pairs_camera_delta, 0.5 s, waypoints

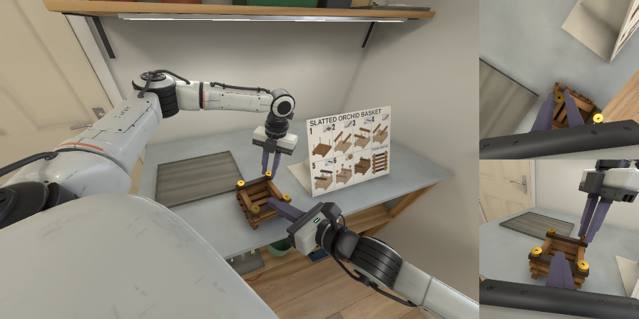R 103 135 498, -52 -17 84, 82 -37 43, 0. L 108 47 591, 0 76 65, 88 31 -37, 23. Base. Head 43 40. Camera 524, 0 -77 -64

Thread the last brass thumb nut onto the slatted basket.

R: position x=+1 y=+4 z=+3 rotation rx=-0.7 ry=+0.3 rz=-0.2 | L: position x=+0 y=+2 z=+1 rotation rx=+0.0 ry=+51.5 rz=+43.4 grip=-23 | base forward=+0 left=+0 turn_left=+0.0
